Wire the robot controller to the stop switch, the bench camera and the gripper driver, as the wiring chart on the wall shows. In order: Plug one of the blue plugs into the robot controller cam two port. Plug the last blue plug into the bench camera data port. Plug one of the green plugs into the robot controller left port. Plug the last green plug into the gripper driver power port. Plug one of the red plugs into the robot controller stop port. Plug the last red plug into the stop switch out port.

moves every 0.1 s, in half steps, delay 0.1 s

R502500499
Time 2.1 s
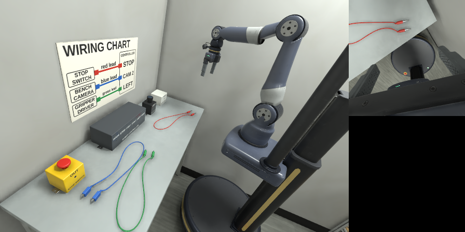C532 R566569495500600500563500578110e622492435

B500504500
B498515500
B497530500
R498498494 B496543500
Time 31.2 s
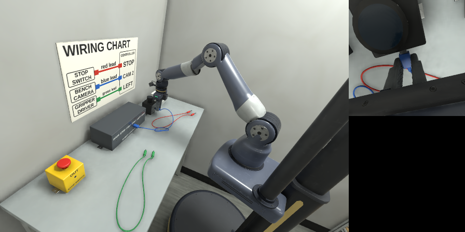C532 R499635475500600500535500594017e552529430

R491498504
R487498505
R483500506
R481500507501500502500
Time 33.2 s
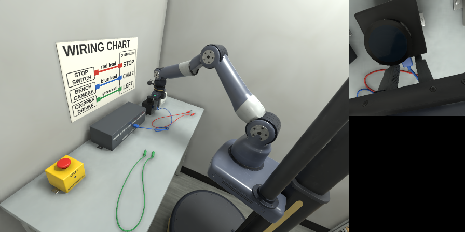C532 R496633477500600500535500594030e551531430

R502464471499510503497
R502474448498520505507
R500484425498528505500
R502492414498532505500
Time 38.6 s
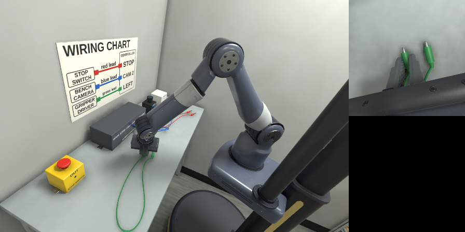C532 R492644385501594534600500498011e541521371

R503452514500490500500
R500438528500480500500
R498442539500470500500
R495454544500466500500
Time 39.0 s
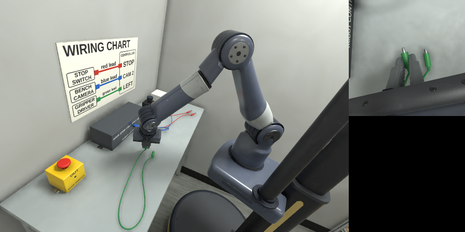C532 R492634389497594534600500509011e547515374

R494466547500464500500
R493474550500462500500
R493484550500462500500
R493488550501464502500
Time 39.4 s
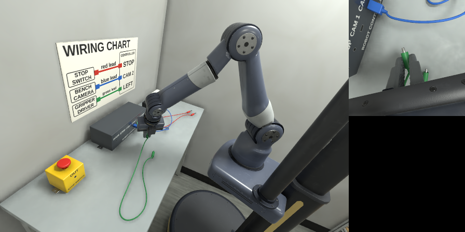C532 R491628399488594532593499536011e553509380

R495494549501464502500
R495496549500462500500
R492498548500462500500
R494502547500464500500
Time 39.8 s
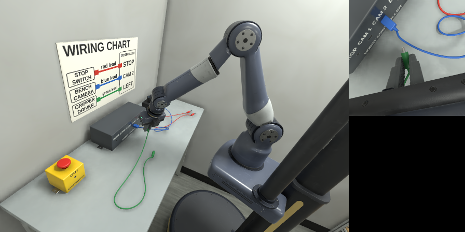C532 R489627410480594527580500560011e555508386

R495506549500464500500
R494508547501462502500
R492512548501462502500
R492518548500464500500
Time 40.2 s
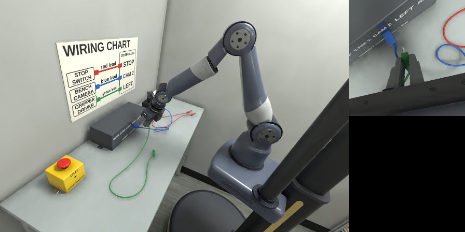C532 R487628420472594520560500580011e556508394

R490524548500464500500
R488524543501468502500
R485520533502478499500
R482514522502488499500
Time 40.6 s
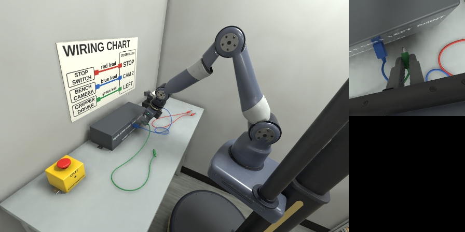C532 R485633430468594513539500592011e553512402

R488506509
hold
hold
hold
hold
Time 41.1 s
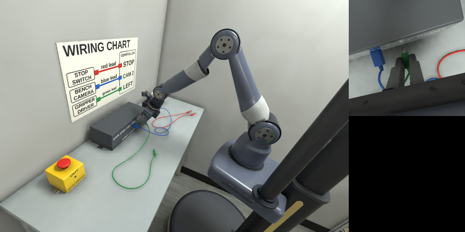C532 R482635432468594512536500593011e551515404

hold
R499498503
R493500505
R489500504
R489498504
R487498505
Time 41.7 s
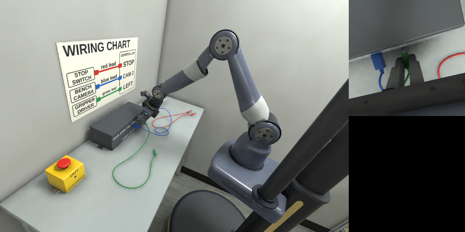C532 R481635432468594512536500593011e550516404

R482498509
R482498509
R480498510
hold
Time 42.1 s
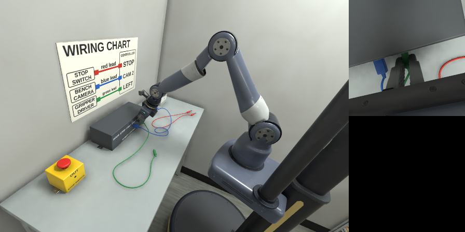C532 R479635433469594512535500594011e549517405

hold
R493500505
R501500502
R504500500
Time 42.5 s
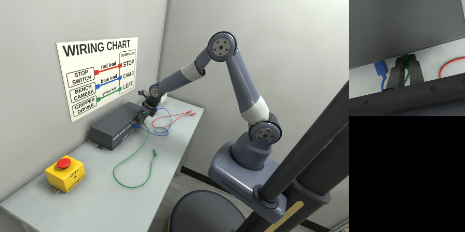C532 R479635433469595512535500594011e549517405

R506498500
hold
hold
R504498500500500500515
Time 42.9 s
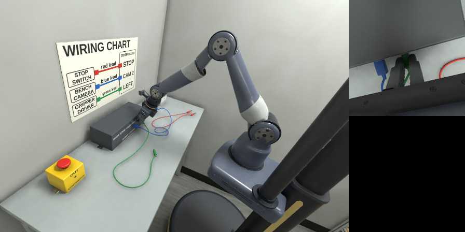C532 R479635433468594512535500594011e549517405

R503498501
hold
hold
R506488498
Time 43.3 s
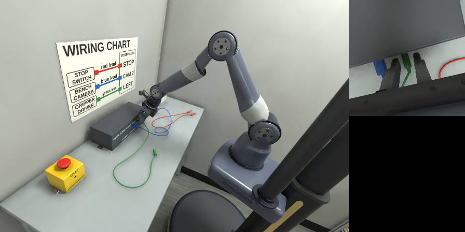C532 R479635433468594512535500594026e549517405

R511474496
R520466484500506500500
R527464470500514500500
R532474456500522500500
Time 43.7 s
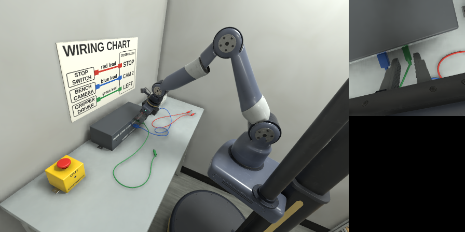C532 R481630431468594513538500592026e552513403

R536486444500530500500
R536492437500536500500
R537494435498538501500
R538498437498536501500
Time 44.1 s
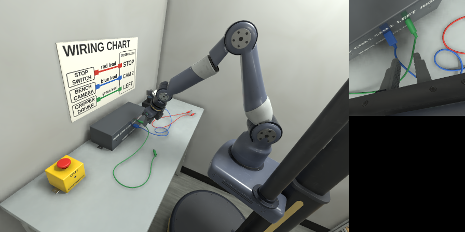C532 R489627418472594521559500581026e557508394

R538500437499536498500
R537500435500536500500
R537502435500538500500
R538506437498538501500
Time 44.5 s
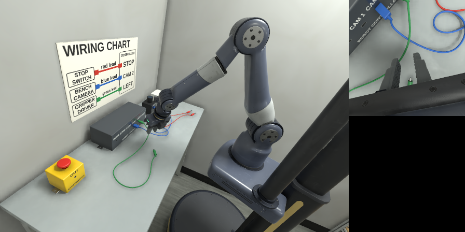C532 R497627404479594528578499562026e559505385

R536510437498536501500
R536514442500534500500
R532518448500530500500
R523520464497522499500
